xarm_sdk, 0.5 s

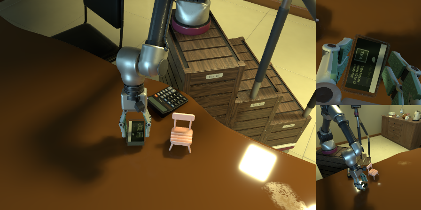R 610 469 52, 6 34 -94, 98 -19 -1, 65. Camera 659 1067 836, -14 -66 -74, -98 20 0
arm.set_servo_cartesian([610.1, 468.9, 52.1, -179.7, -20.1, 78.8])
arm.set_gripper_position(492)

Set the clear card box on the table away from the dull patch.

arm.set_servo_cartesian([610.9, 468.2, 44.6, -179.7, -20.1, 78.9])
arm.set_gripper_position(668)
